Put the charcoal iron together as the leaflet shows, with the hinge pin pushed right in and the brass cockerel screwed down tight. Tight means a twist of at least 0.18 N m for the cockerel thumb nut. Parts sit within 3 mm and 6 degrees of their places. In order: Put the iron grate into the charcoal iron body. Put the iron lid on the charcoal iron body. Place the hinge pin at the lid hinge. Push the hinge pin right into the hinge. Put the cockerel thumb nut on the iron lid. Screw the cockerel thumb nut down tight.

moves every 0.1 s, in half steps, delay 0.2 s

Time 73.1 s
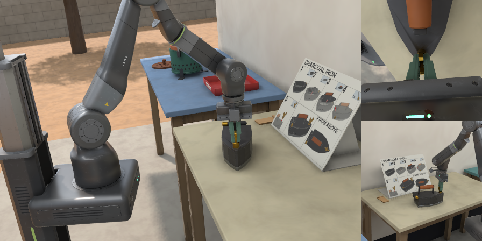C521 R534640562500600500599500489007e473512558

R498498500500506500500
hold
hold
R498498500500504500533
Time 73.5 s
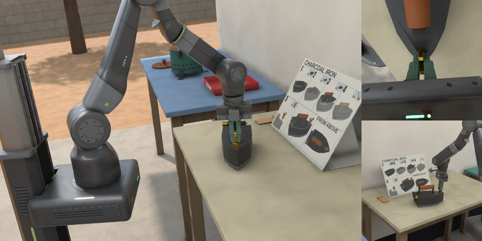C521 R534640562500600500599500486007e473512558

hold
hold
hold
R498488498500498500500
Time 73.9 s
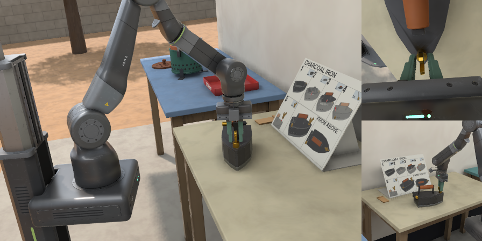C521 R534640562500600500599500485033e473512558

R498474498500496500500
R496448498500496500500
R492426498
R480412497
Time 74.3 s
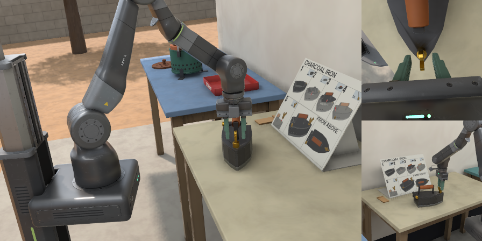C521 R534636562500600500599500486040e471511557

R470410494
R454420491
R441436489
R443454489500500500500
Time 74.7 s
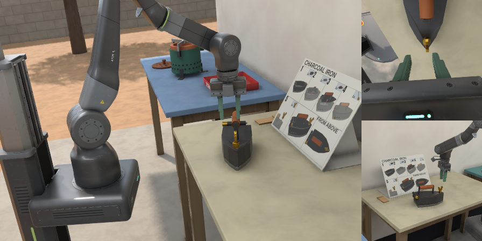C521 R529617561500600500599500487040e458504553

R452470491
R468484494
R484492497
hold
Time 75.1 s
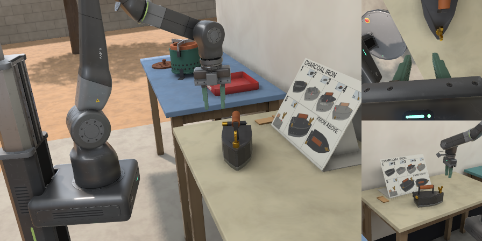C521 R517608559500600500599500487040e442499548

R498500500
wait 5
R500500500
hold
hold
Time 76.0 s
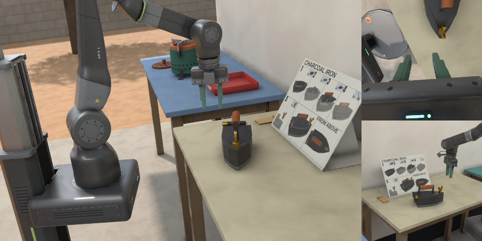C521 R516608559500600500599500487040e440498547

hold
hold
hold
hold
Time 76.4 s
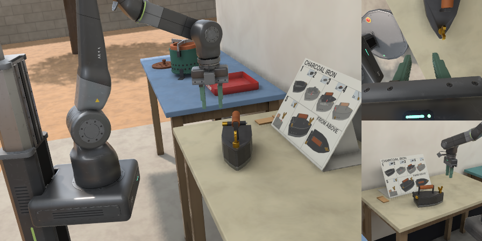C521 R516608559500600500599500487040e440498547

hold
hold
hold
hold
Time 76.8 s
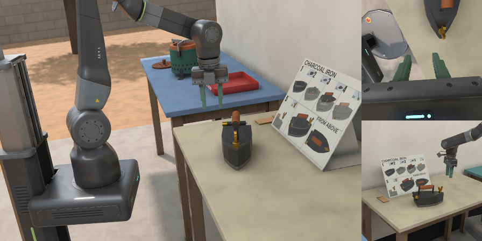C521 R516608559500600500599500487040e440498547

done
